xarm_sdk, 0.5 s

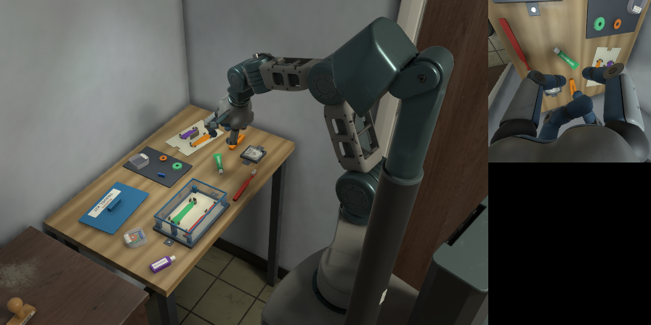R 616 -156 925, 34 -8 -93, 74 -58 33, 25, tips 0 -22 158, 43 0 158, 0 22 157, 24 0 99. Base. Camera -259 649 1827, 54 -54 -65, -70 -71 0
arm.set_servo_cartesian([616.5, -156.4, 924.7, 160.7, -7.9, 54.6])
arm.set_gripper_position(134)
arm.move_thumb(0.0, -22.1, 157.5)
arm.move_index(43.5, 0.0, 157.7)
arm.move_middle(0.0, 22.1, 157.4)
arm.move_ring(23.7, 0.0, 98.6)
base.move(0.0, 0.0, 0.0)

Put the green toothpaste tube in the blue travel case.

arm.set_servo_cartesian([619.3, -149.9, 919.7, 160.2, -6.5, 56.4])
arm.set_gripper_position(135)
arm.move_thumb(0.0, -22.5, 157.9)
arm.move_index(43.5, 0.0, 157.3)
arm.move_middle(0.0, 21.8, 157.2)
arm.move_ring(23.4, 0.0, 99.0)
base.move(0.1, 0.0, 0.0)
